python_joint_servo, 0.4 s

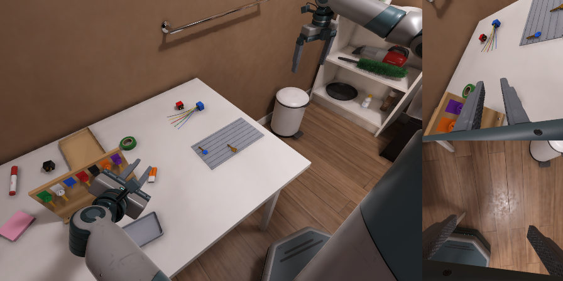R joints 42 13 -29 71 29 -104 23, 689 -209 164, 0 0 -100, 0 -100 0, 128. L joints -18 28 32 88 90 -57 68, 477 544 135, 80 -35 -48, -59 -60 -55, 29. Torso joints 931. Base. Camera 46 458 655, 64 -20 -74, -37 -93 -6
right.servo_j([0.730, 0.234, -0.509, 1.240, 0.511, -1.809, 0.394])
right.gripper.move(0.128)
left.servo_j([-0.309, 0.485, 0.566, 1.536, 1.566, -0.988, 1.195])
left.gripper.move(0.029)
torso.move(0.931)
base.move(0.000, 0.000, 0.000)

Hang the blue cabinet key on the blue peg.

left.servo_j([-0.253, 0.584, 0.373, 1.618, 1.398, -1.055, 1.180])
